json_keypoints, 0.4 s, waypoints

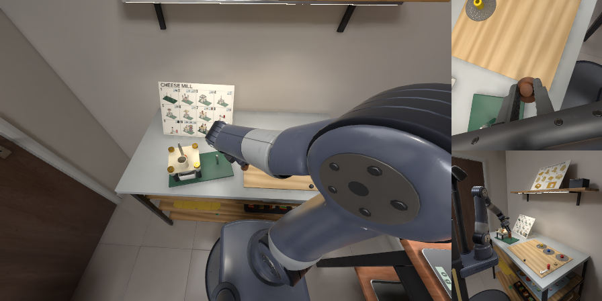R 370 85 180, 27 -42 -86, -83 -56 1, 22. Base. Camera 16 156 680, 62 2 -78, 3 -100 0
{"arm": {"points": [337.0, 135.9, 283.9, 387.4, 97.0, 180.0, 352.2, 73.3, 180.5]}, "base": [0.0, 0.0, 0.000]}

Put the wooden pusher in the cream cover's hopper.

{"arm": {"points": [315.7, 206.0, 314.1, 372.3, 183.8, 210.1, 362.1, 166.3, 210.3]}, "base": [0.5, -0.5, 0.001]}
